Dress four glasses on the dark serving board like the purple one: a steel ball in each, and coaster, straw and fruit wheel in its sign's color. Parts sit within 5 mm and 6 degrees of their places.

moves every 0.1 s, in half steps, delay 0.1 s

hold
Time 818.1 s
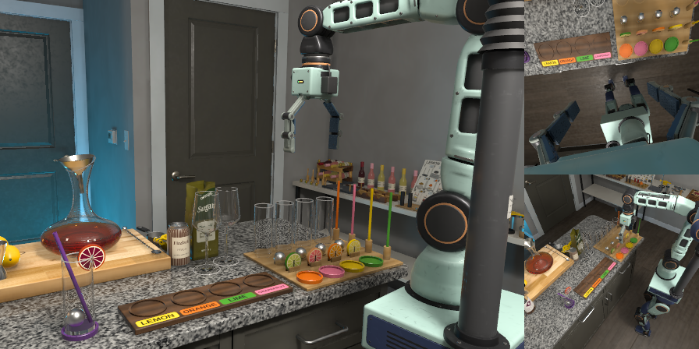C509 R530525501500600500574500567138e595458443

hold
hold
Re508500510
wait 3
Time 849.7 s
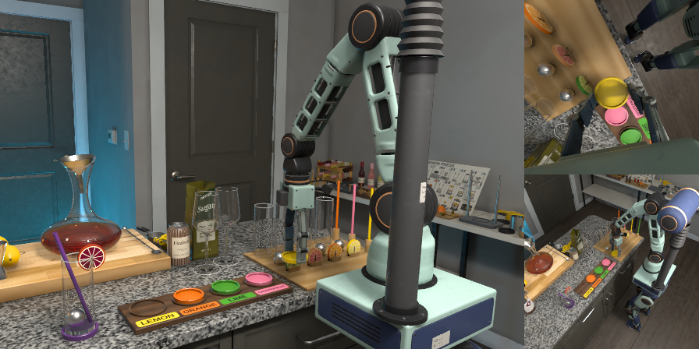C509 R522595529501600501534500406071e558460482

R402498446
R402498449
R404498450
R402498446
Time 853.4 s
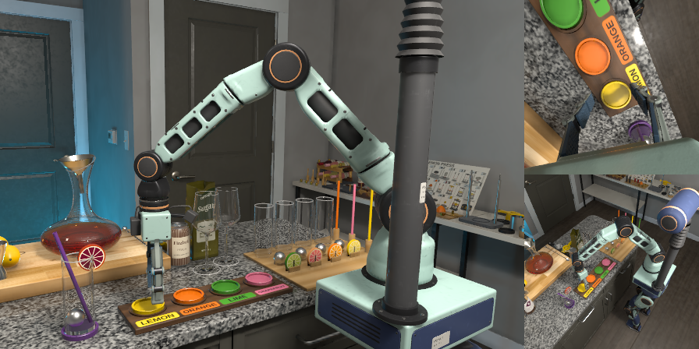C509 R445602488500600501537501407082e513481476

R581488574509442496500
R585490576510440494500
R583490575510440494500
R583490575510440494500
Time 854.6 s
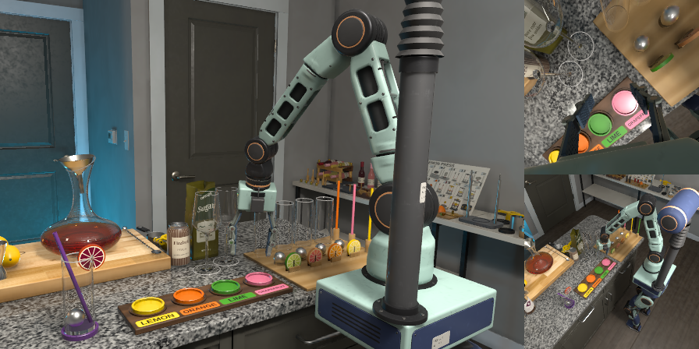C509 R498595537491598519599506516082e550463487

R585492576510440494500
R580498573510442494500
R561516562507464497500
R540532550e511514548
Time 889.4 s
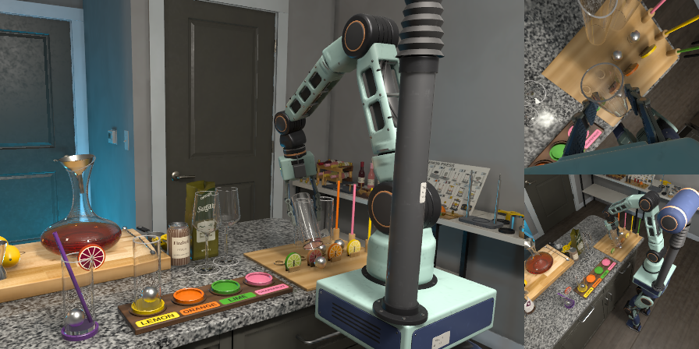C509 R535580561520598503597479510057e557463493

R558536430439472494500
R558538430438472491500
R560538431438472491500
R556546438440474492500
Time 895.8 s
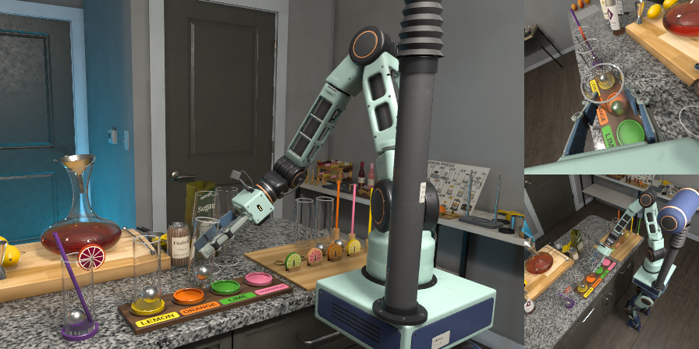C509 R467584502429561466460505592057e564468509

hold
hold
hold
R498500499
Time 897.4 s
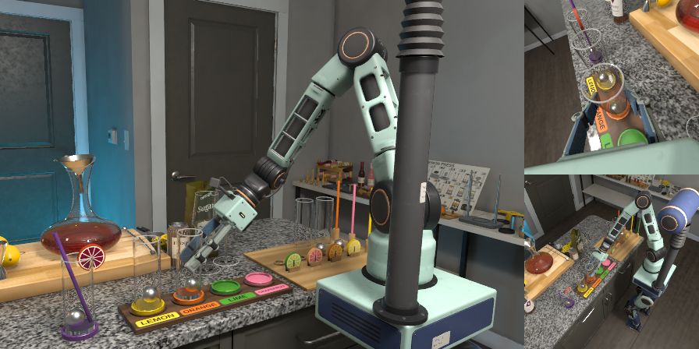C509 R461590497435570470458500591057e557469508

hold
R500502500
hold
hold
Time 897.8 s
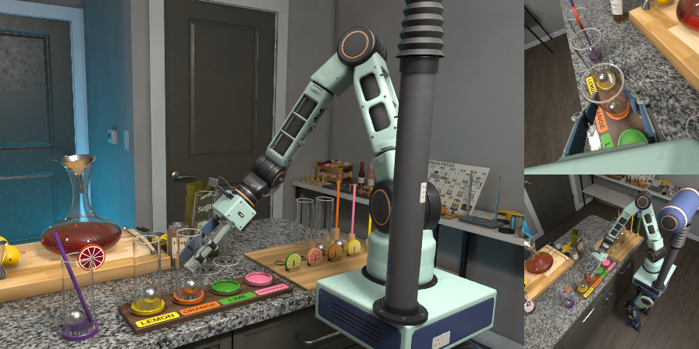C509 R461590497436571471458500591057e556469508

R500504500500500500516
hold
hold
hold
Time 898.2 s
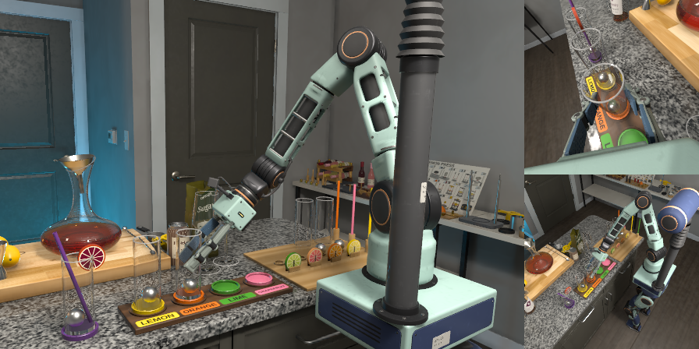C509 R461590497436571470458500591057e556469508

hold
hold
hold
hold
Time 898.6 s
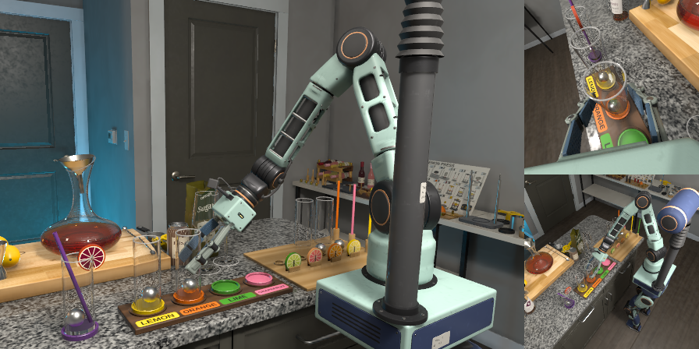C509 R461590497436571470458500591073e556469508

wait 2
R523474509
R546452520500502500500
R564450533500512496500
R574462549497524489500
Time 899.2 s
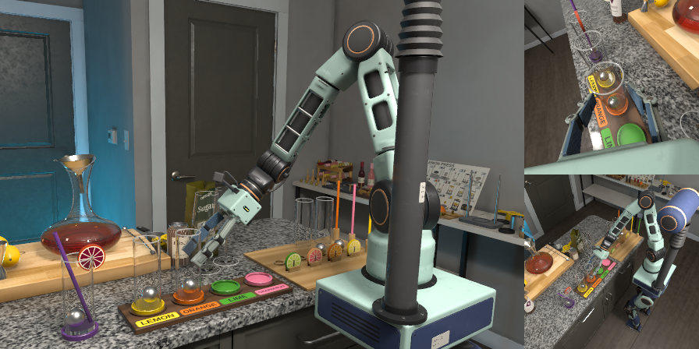C509 R466585499436571471459500591073e560465501

R576484560495532485500
R577502567495536485500
R577512574495538485500
R577514574495538485500
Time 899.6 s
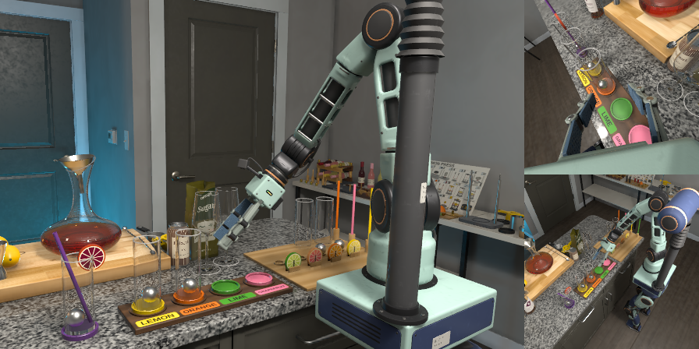C509 R482580512437576483480505598073e566459485

R579516575495538485500
R579516575496538484500
R575516573496538484500
R575514573496538484500
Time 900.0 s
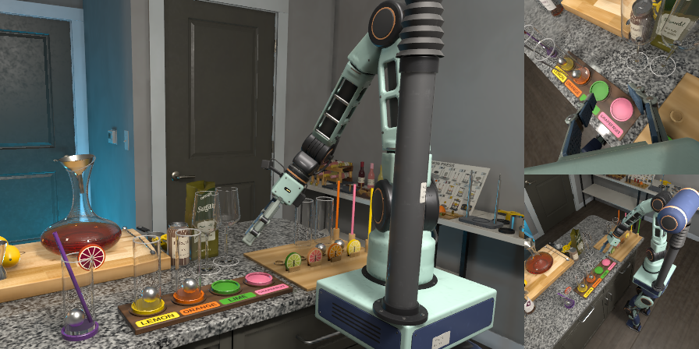C509 R498583528443582497509509599073e569459482

R576514571496538484500
R579514575496538484500
R578514572496538484500
R576514571496538484500
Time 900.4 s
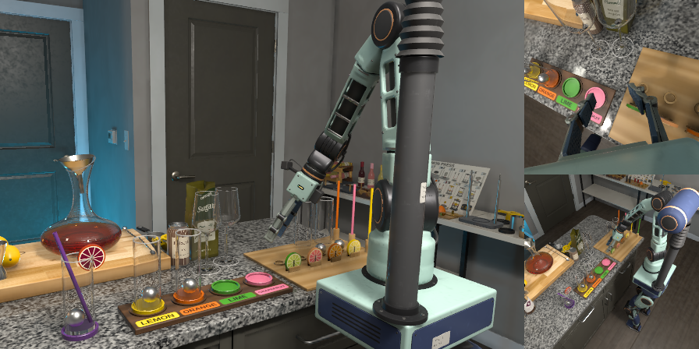C509 R514586544454588509537510592073e570459484

R576514571496538484500
R578514572496538484500
R578514572496538484500
R578514572496538484500
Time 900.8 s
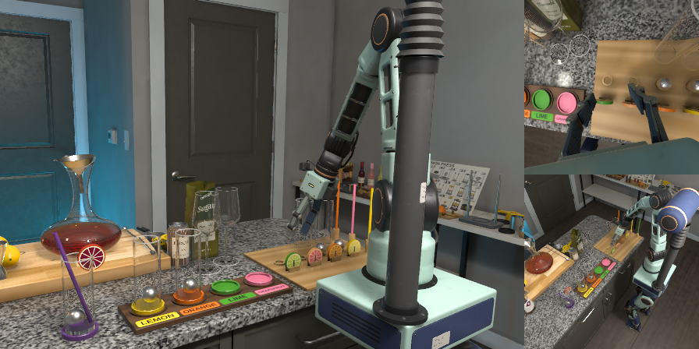C509 R531589560468593517562507578073e571460490

R576518571497536486500
R569522567497530489500
R552532557498518492500
R531542542500506496500
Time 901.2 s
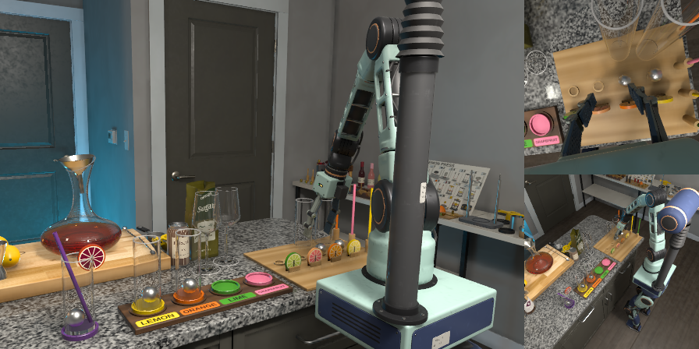C509 R547593575482596520580502559073e570463500

R514530523
R503510507
hold
hold
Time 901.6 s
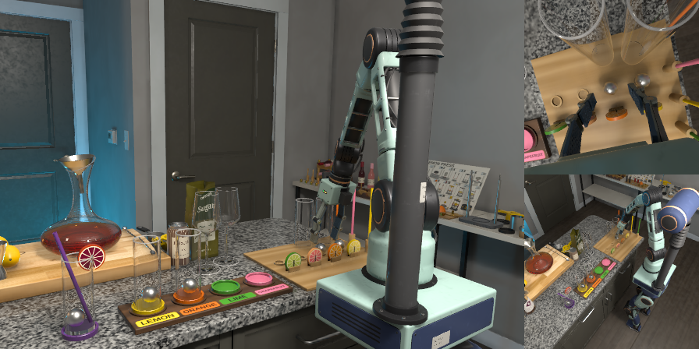C509 R551599581484597521582501557073e570467507

hold
hold
R492522505500500500479
R487544511
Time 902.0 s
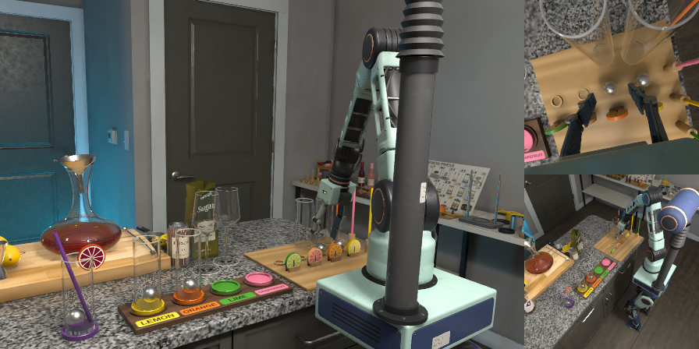C509 R551599581485596521582501557073e570467507

R487548513
R495534509
R499516502
R500506500
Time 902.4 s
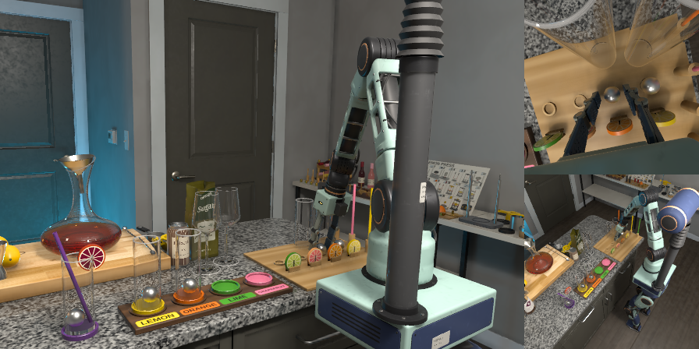C509 R549608583485597521582501557052e569471515

hold
hold
R500498500500500500477
hold
hold
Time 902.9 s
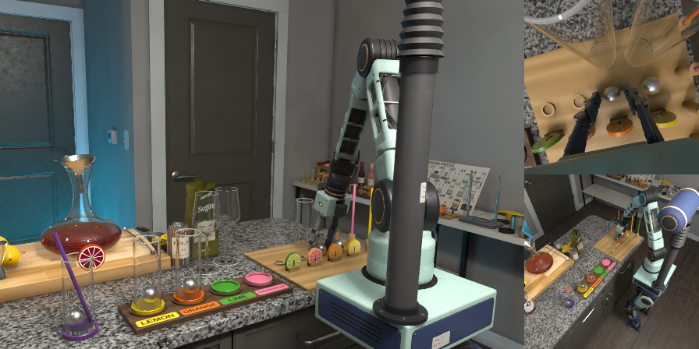C509 R549608583485597521582501557050e569471515

hold
hold
hold
R500500500500500500494
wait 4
R504472493498500499500
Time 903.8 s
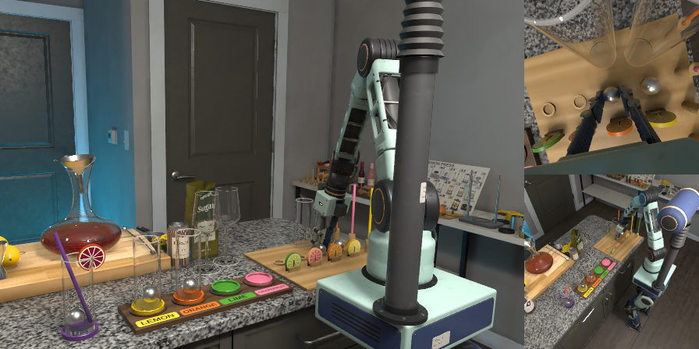C509 R549608583485597521582501557034e569471515

R512444484495500497500
R523436465491500495500
R531448451489500491500
R539462442489500491500
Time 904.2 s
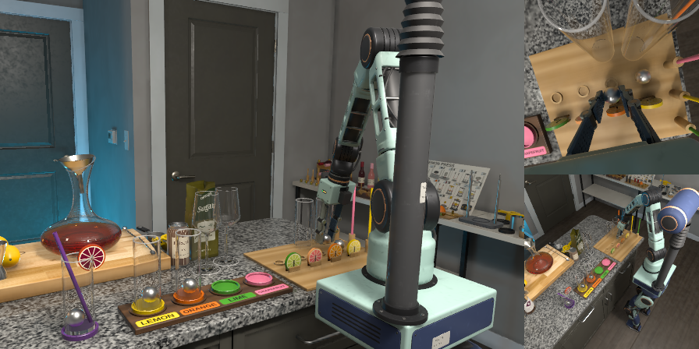C509 R552598578487598517582501557034e569467507

R541476439488500493500
R538508444486500492500
R529542459486500492500
R511564481486500492500
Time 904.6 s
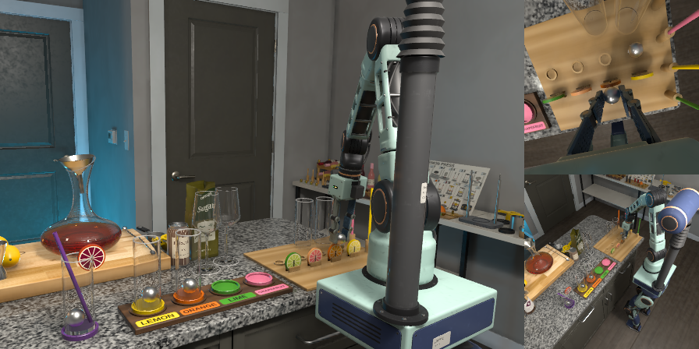C509 R561596566493599509582501557034e569463498

R501566498487500490500
R497550505491500492500
R497528505495500497500
R499512502498500499500
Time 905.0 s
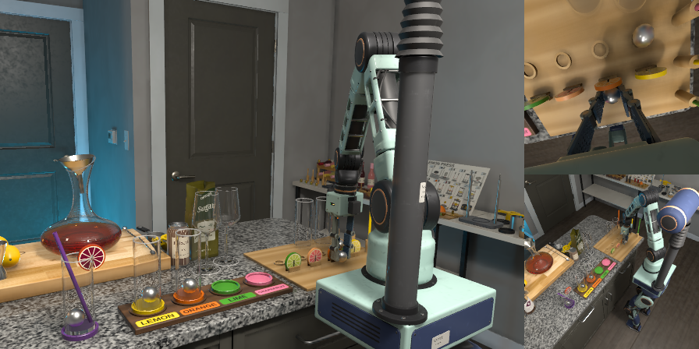C509 R561608565499600500582501557034e566468510

hold
hold
R500504500500500500518
hold
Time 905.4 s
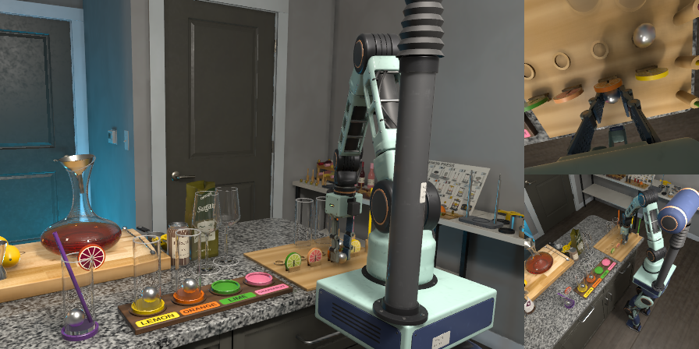C509 R561608565499600500582501557034e565469511

hold
hold
hold
hold
hold
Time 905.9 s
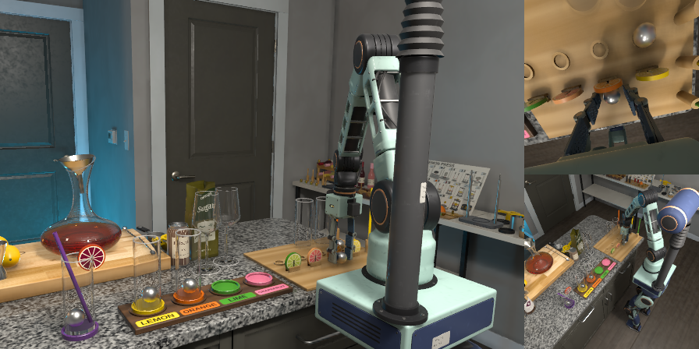C509 R561609565499600500582501557052e565469511

hold
R500480500500500500521
R497458501
R491442504
R486438508500502500500
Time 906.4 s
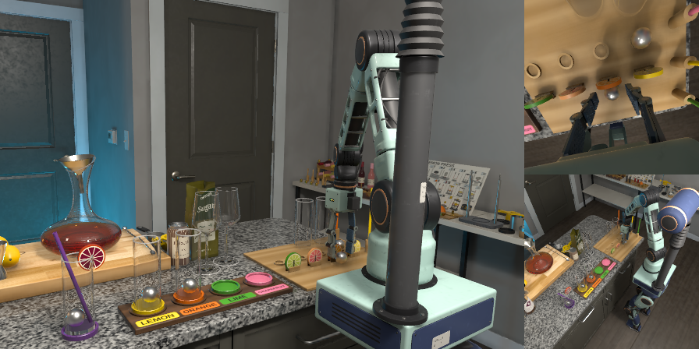C509 R561603565499600500582501557068e566467508

R477438514504506500500
R469442517512514500500
R460448520522532499500
R455454524531546500500
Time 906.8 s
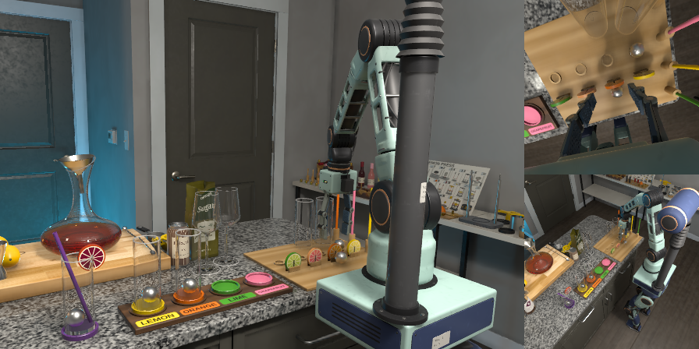C509 R555590569500600506587497550073e566463499

R451460527535550500500
R449466528538552499500
R449472528535550500500
R448474529535548500500
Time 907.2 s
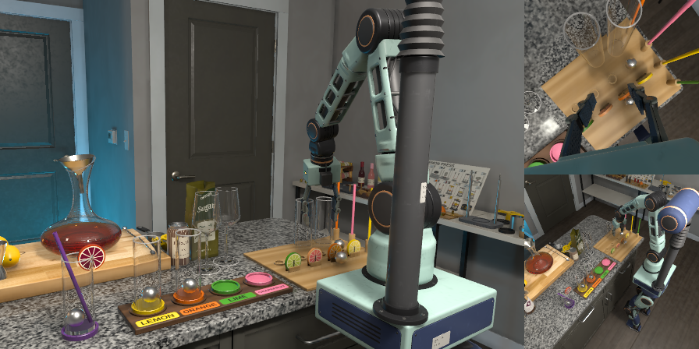C509 R544582574507595531598488513073e563460488

R448476529535550500500
R448476529535552500500
R447476534538552499500
R448480536539552500500
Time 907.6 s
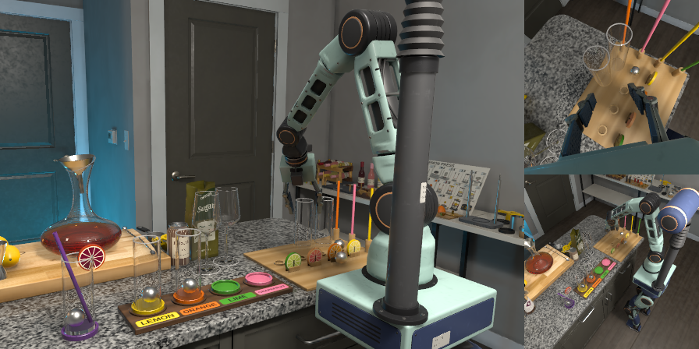C509 R533576580522584549596490474073e554462487

R461492537535548500500
R484508535528538500500
R500514523518524501500
hold
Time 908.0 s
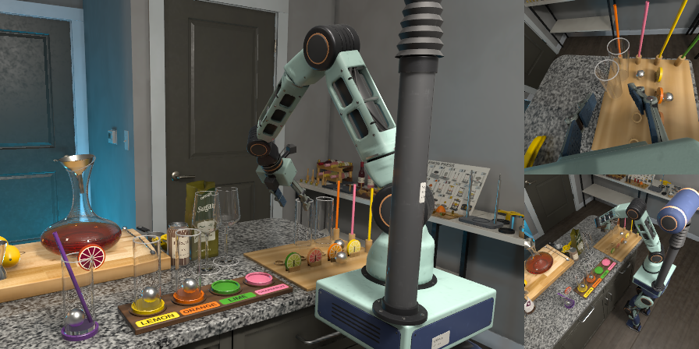C509 R526576588540572557583499444073e537468491

hold
hold
R502504504
R513524522
